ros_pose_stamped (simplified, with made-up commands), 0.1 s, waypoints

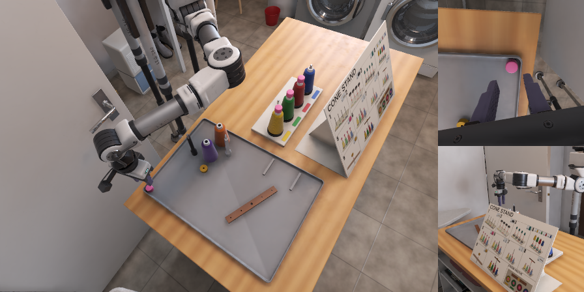R 573 -463 85, 0 0 -100, -84 -55 0, 37. Base. Camera 1020 -397 820, -45 23 -86, 60 79 -11
pose: {position: {x: 0.5734, y: -0.4631, z: 0.0846}, orientation: {x: -0.879, y: 0.476, z: 0.001, w: 0.002}}
gripper: {position: 0.0369}
base: {forward: 0.0000, left: 0.0000, turn_left: 0.000}

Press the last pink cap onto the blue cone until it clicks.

pose: {position: {x: 0.5737, y: -0.4667, z: 0.0715}, orientation: {x: -0.879, y: 0.477, z: -0.004, w: -0.002}}
